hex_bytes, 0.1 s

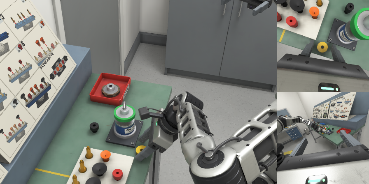R 340 546 1091, -70 7 -71, -70 6 71, 110. L 18 786 683, -55 83 7, 12 0 99, 58. Base. Camera 807, 1 65 76, 100 -1 0

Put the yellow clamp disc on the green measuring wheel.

8008008008008008000007F77FF80F80080080078F800800800
